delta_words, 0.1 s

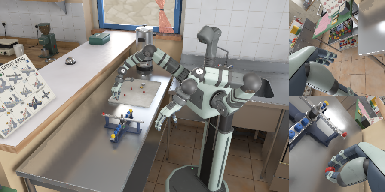R -196 871 1531, 0 100 0, -49 0 -87, 7, tips 12 27 104, 20 46 105, 5 48 105, -9 35 49. L 101 650 904, 0 100 0, 90 0 43, 81, tips 13 10 103, 18 -89 104, 3 -89 105, -11 -90 102. Base. Camera 1005, 0 49 87, 100 0 0

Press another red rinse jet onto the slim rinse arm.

R left 13 up 9 near 52 tipaway 0 close 7t501507498i499496498m500497498r500500500 L tipaway 0
